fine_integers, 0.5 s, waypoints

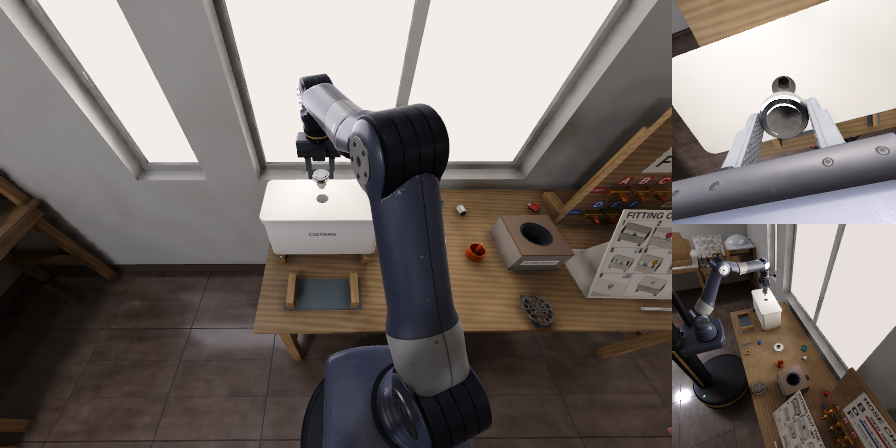R 588 199 327, 0 -1 -100, 0 -100 1, 49. Base. Camera 18 155 802, 63 0 -78, 0 -100 0
58817,19935,32672,31349,71,-2,4873,0,0,0

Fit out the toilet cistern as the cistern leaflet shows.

58916,20011,27787,31353,72,20,4280,-4,1,0
